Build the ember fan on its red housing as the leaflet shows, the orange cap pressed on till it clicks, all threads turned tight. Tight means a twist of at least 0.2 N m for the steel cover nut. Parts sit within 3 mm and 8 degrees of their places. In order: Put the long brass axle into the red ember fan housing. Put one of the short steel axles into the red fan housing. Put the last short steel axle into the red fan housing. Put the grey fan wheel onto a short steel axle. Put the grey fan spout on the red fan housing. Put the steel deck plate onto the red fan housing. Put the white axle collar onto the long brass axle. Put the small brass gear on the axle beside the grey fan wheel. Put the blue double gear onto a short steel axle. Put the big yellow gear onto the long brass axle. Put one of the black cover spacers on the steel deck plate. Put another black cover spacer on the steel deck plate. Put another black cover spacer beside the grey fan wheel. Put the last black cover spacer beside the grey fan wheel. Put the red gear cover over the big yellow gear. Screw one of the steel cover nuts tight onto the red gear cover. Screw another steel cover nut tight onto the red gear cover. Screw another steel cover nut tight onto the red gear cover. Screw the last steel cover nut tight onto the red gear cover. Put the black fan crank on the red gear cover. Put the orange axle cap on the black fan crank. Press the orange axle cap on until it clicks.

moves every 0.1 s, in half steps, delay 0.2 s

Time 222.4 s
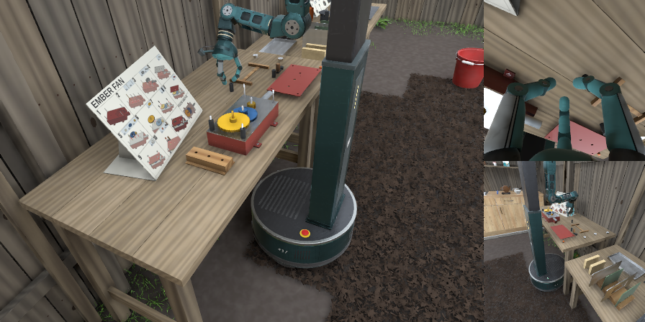C538 R470656584500600498543502590034t500475653i522513652m478512652e535600568

R506508536501506499500
R502504517
hold
hold
R500508500503500500500
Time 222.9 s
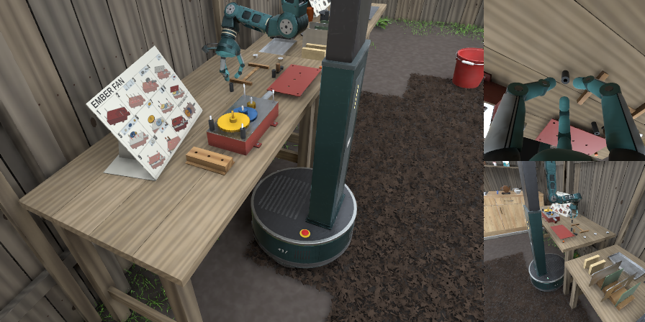C538 R472658593500600499547501588034t500475653i522513652m478512652e533600570

R501520501
R501534501
R501540501501500499500
R500536500
R500526500
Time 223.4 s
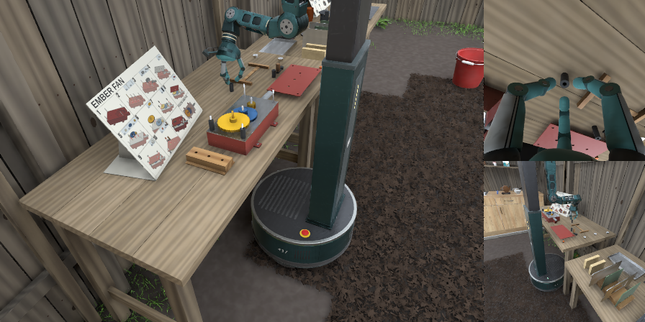C538 R472664593500600500547499588034t500475653i522513652m478512652e533600570

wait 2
R500500500
hold
Rt500503500i498499500m502499500
Rt500505500i496498500m504498500
Rt500506500
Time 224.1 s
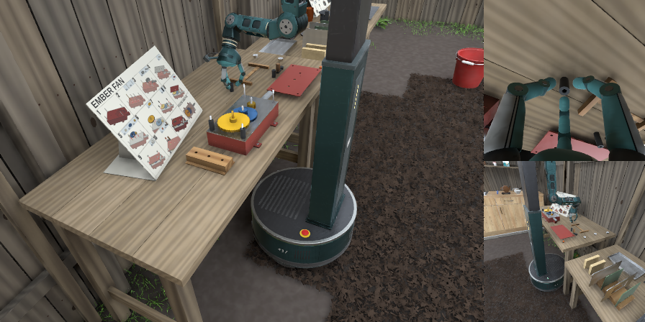C538 R472668593500600501547499588034t500475653i522513652m478512652e533600570

Rt500505500i496498500m504498500
Rt500505500i496498500m504498500
Rt500505500i496498500m504498500
Rt500505500i496498500m504498500
Rt500505500i496498500m504498500
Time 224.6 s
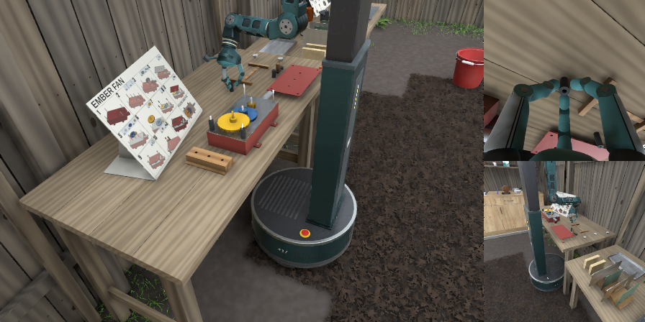C538 R472668593500600501547499588020t500484653i517510652m484509652e533600570

Ri496498500m504497500
Rt500503498i496498498m504498498
Rt500506496i492496495m508495495
Rt500509495i489494493m511494493
hold
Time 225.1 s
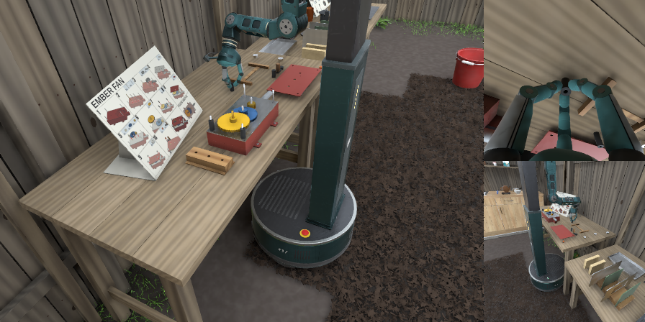C538 R472668593500600501547499588014t500487653i514508653m486508653e533600570

Rt500508496
hold
hold
R500488500
R499474499
R496456496
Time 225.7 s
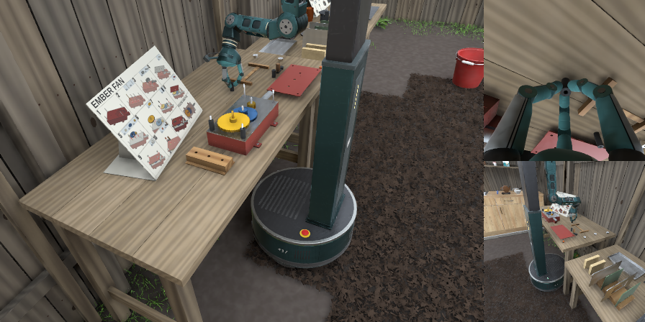C538 R472668593501600501547499588012t500488652i513508652m487508652e533600570

R488440490
R467434470
R447438448
R435444435499498501500
R431446431
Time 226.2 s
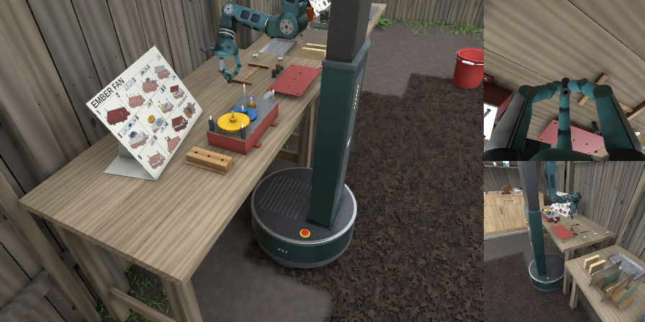C538 R467654589500600501547499588012t500488652i513508652m487508652e531600571

R429446429
R431444431
R432444432
R432444432
R433444431
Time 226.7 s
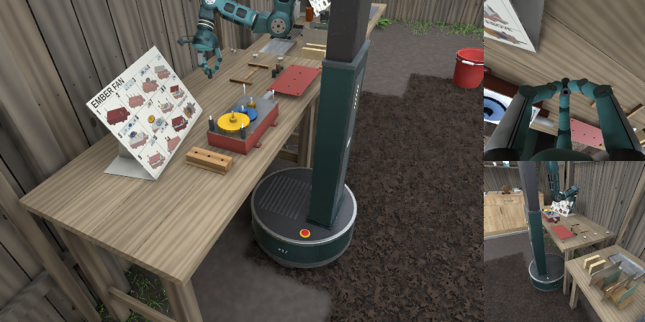C538 R449639571500600501547499589012t500488652i513508652m487508652e518599572

R435444429
R435444429
R438446432
R446452441
R457460450
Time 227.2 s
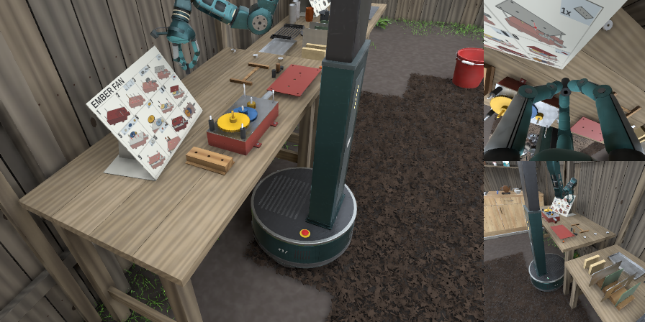C538 R431624552500600501547499588012t500488652i513508652m487508652e498593568

R469472466
R481482479
R492492491
hold
R500500500
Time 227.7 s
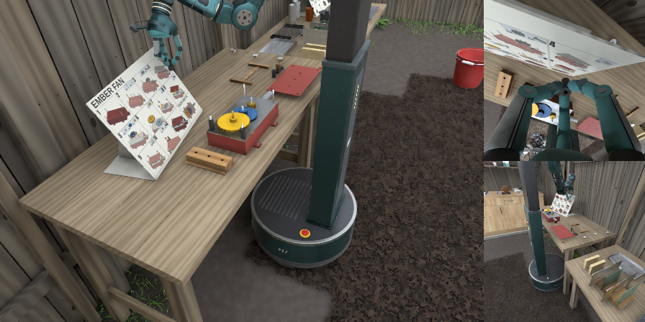C538 R422616542500600501547500588012t500488652i513508652m487508652e489588564

hold
hold
B498500505
B495500515
B492500527
R503498497 B489500538
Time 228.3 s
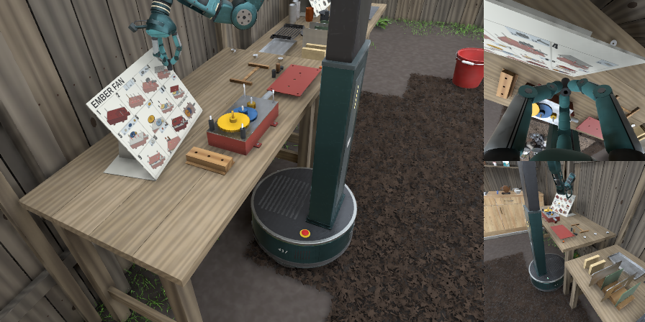C538 R423616541500600500546500589012t500488652i513508652m487508652e490588563

R503498495 B485499548
B482499556
B480499563
B478499569
B476498576
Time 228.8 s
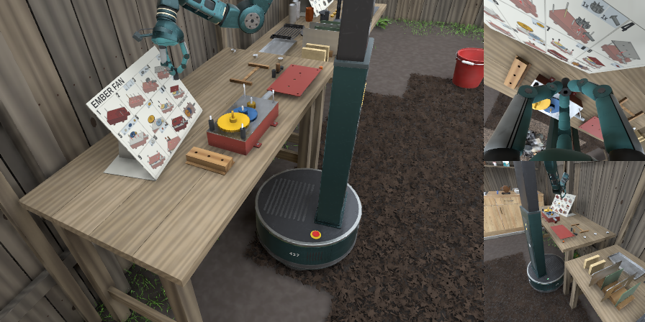C538 R434616516500600500531500595012t500488652i513508652m487508652e498588548

B475498579
B474498580
R502500499 B474498580
B474498581
B476498578
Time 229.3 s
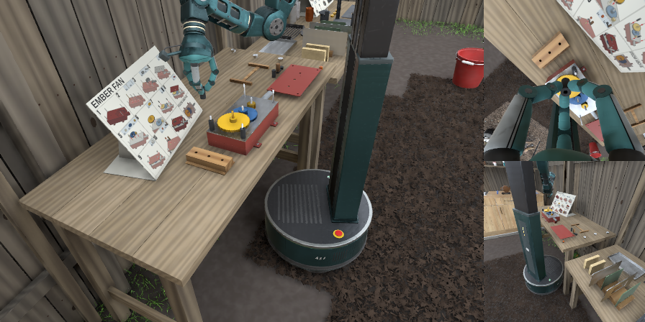C538 R464616481500600500503500600012t500488652i513508652m487508652e516588529

B477498574
B478498568
Ri490495495m511494494 B480499561
B483499553
R498498502 B486499545
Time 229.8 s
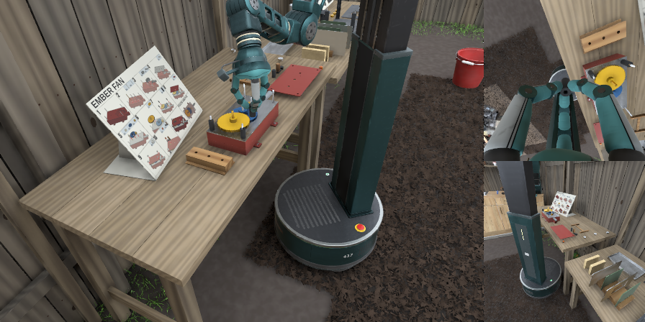C538 R501616455499600500475500597012t500488652i513508652m487508652e537588516

B489499536
R496500502 B492499525
B496499514
R496502501500502498500 B497499501
B491500487
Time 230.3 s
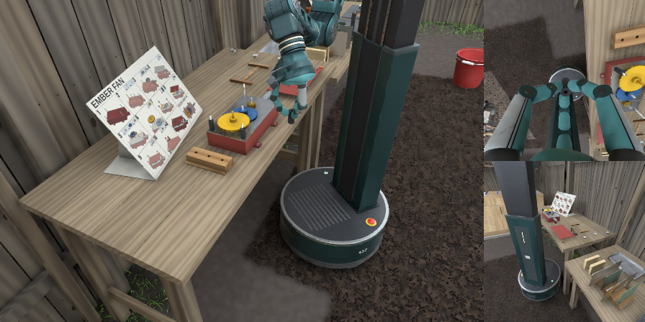C538 R521616447499600500462500593012t500488652i513508652m487508652e547588513

B481500470
R502496504 B471501453
B463502439
B457502430
R504498502 B454503427
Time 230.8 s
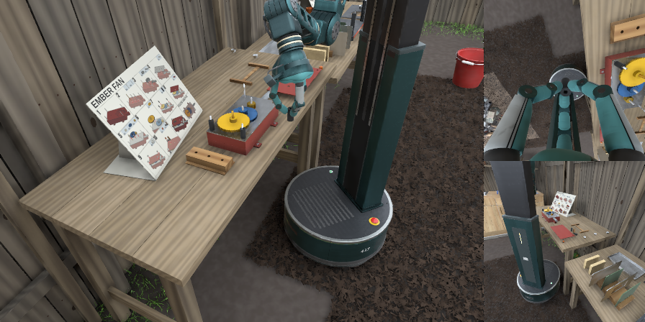C538 R519617457501600501472500596012t500488652i513508652m487508652e553588522

B455503425
B457503428
B462503438
B469502450
B478501465
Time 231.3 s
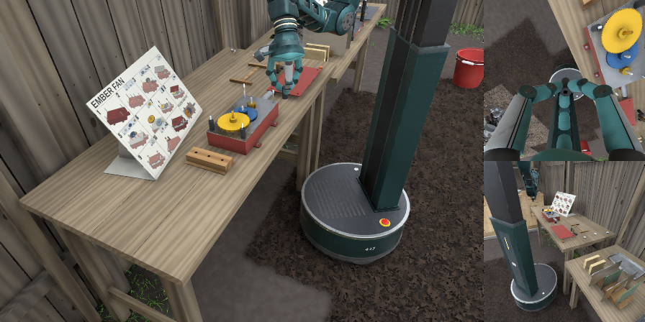C538 R519616485500600500497500600012t500488652i513508652m487508652e567588539

R498502499 B488501482
R495502497 B497501490
R494502496 B504501485
Ri490496495 B508501469
R496502501 B511500453
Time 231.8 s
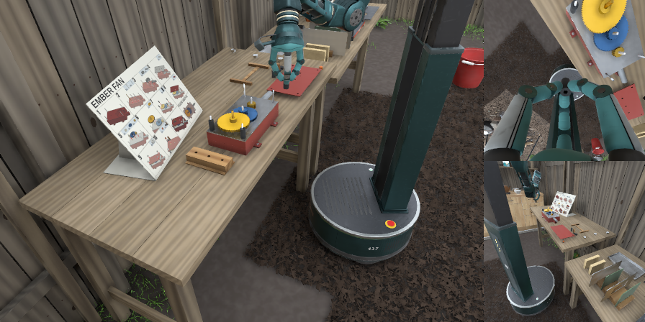C538 R520616495500600500507500600012t500488652i513508652m487508652e570588544

R498500505 B513500440
B515500432
R500498504i490496495 B516500428
Ri490496495 B516500428
Ri490496495 B514500431
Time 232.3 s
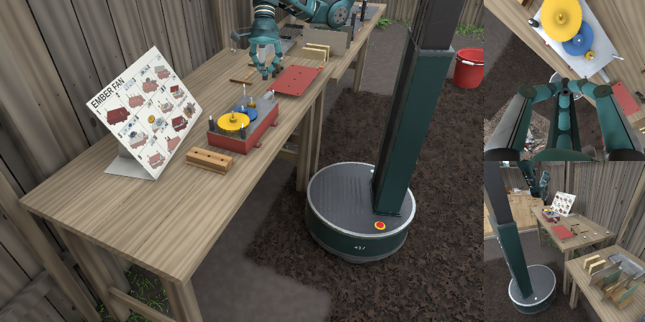C538 R501616519500600500526500597012t500488652i513508652m487508652e560588558

Ri490496495 B513500439
Ri490496495 B510500451
Ri490496495 B507500466
R502500496i490496495 B504500483
Ri490496495
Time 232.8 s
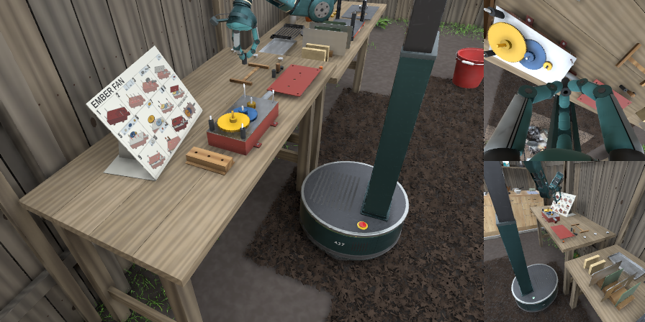C538 R487616550500600500546500589012t500488652i514508652m487508652e554588573

Ri490496495
Ri490496495
R501498499i490496495
Ri490496495
Ri490496495m512494493
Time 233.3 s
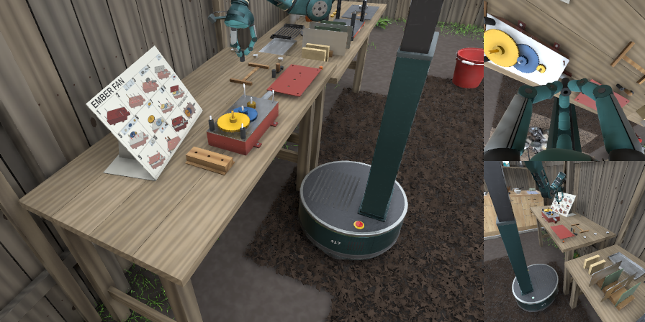C538 R487616551500600500548500588012t500488652i514508652m487508652e554588573

Ri490496495
Rt500507497i490496495m511494494
Ri489496495
Ri489496495
R500502500i490496495
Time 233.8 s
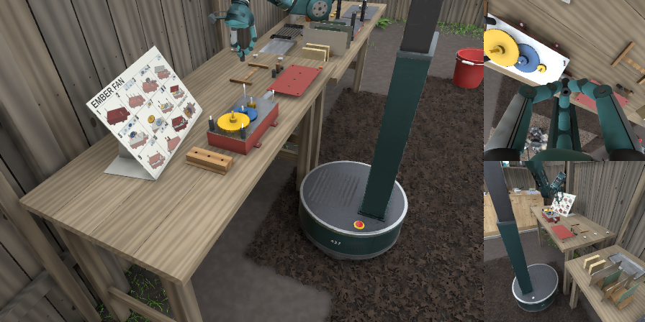C538 R487616551500600500548500588012t500488652i514508652m487507652e554588573

R500512500i490496495
R500528500i490496495
R500548500i490496495
R501564499i490496495
R503570500i490496495
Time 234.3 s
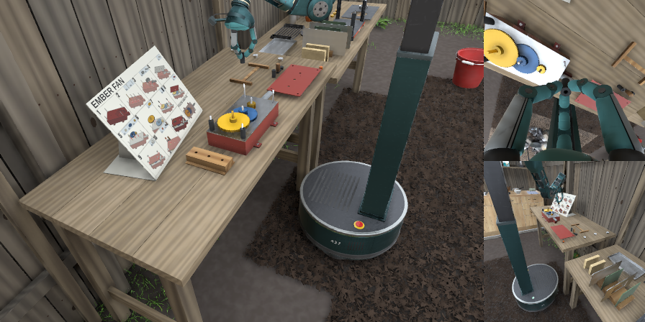C538 R487620551500600500548500588012t500488652i514508652m487507652e556589573

R501564501i490496495
R501548501i490496495
R500528500i490496495m511495494
R500512500i490496495
Ri490496495
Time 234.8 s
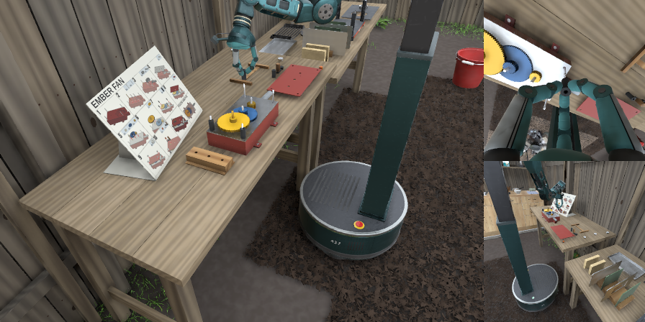C538 R487636551501600500548500588012t500488652i514508652m487507652e560591574

Ri490495495
hold
R500502500
R499506499
R497508497499500501500
R497510497
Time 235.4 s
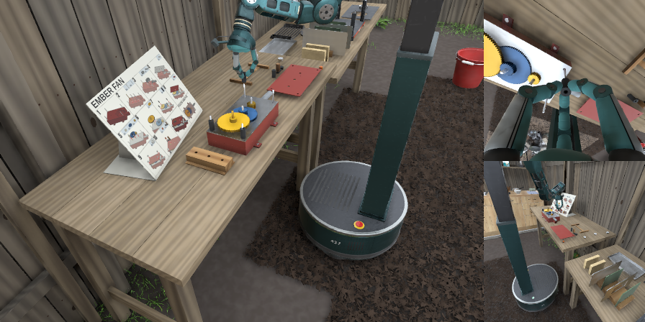C538 R487637551500600500548500588012t500488652i514508652m487507652e560591574

R500512500
R501512501
R500510500
R500510500
R500510500
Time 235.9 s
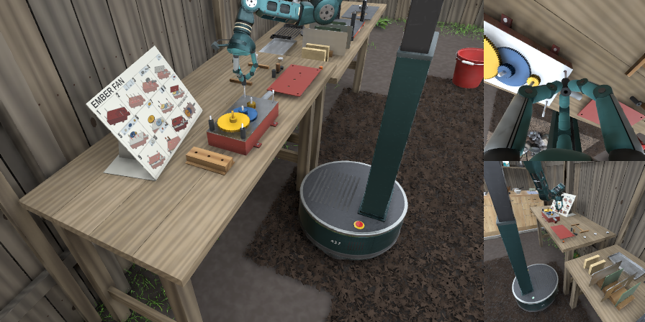C538 R487640551500600499548501588012t500488652i514508652m487507652e560591574

R500512500
R500512500
R500512500
R500512500
R500512500
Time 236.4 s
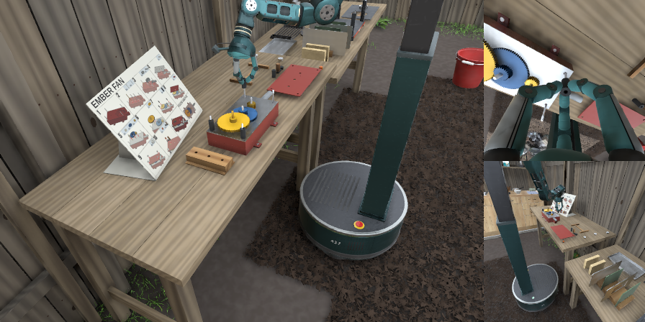C538 R487643551500600499548501588012t500488652i514508652m487507652e561591574

R500510500
R500510500
R500512500
R500512500
R500512500
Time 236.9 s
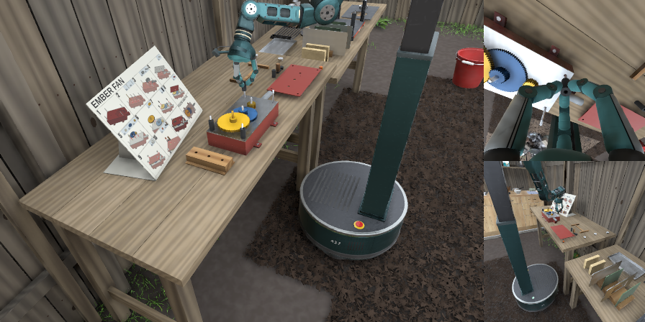C538 R487646551500600499548501588012t500488652i514508652m487507652e561592574

R500510500
R500510500
R500512500
R500512500
R500512500
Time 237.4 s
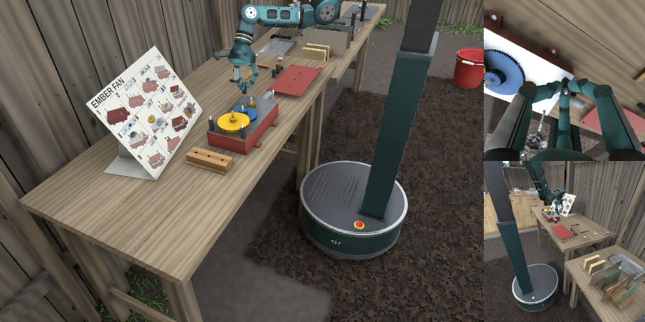C538 R487649551500600499548501588012t500488652i514508652m487507652e561592574

R500512500
R500510500
R500506500
hold
hold
